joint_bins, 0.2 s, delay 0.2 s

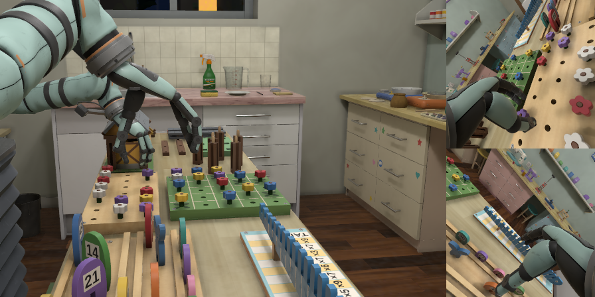R joints 43 54 -35 134 79 -121 106, 430 -183 198, 0 0 -100, 100 0 0, 81, tips 13 -10 103, 18 89 104, 3 90 105. L joints -3 45 -1 120 76 -77 8, 382 309 55, 1 0 -100, -83 55 0, 35, tips 13 -16 104, 20 -63 105, 6 -64 106. Torso joints 265. Base. Camera 424 -813 334, 15 96 -22, 99 -15 0

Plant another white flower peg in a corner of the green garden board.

129 128 128 128 129 128 128 255 128 128 128 128 128 128 128 128 128 111 120 132 130 121 139 114 111 128 128 128 128 128 128 128 128 128 127 128 128 128
